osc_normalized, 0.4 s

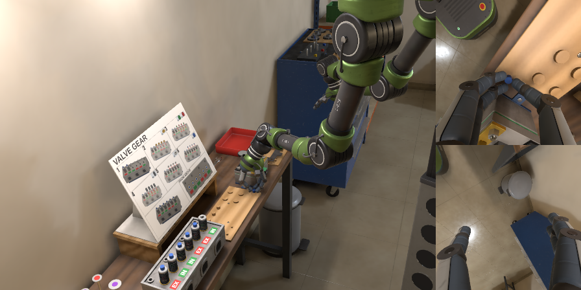R 559 -414 959, 27 -10 -96, 96 -1 27, 126, tips 0 -75 146, 12 74 147, -12 74 147. L 535 139 867, -1 -1 -100, 62 79 -2, 6, tips 0 14 145, 12 -12 147, -12 -7 147. Base. Camera -413 1164 1867, 64 -58 -50, -70 -71 -8

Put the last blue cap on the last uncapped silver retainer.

[0.000, 0.000, 0.000, 0.000, 0.000, 0.000, -1.00, 0.000, 0.000, 0.000, 0.000, 0.000, 0.000, 0.000, 0.000, 0.000, -0.002, -0.001, 0.024, 0.000, 0.000, 0.000, 1.00, 0.000, -0.027, -0.014, 0.000, 0.019, -0.008, 0.000, 0.020, -0.013, 0.000, 0.000, 0.000]
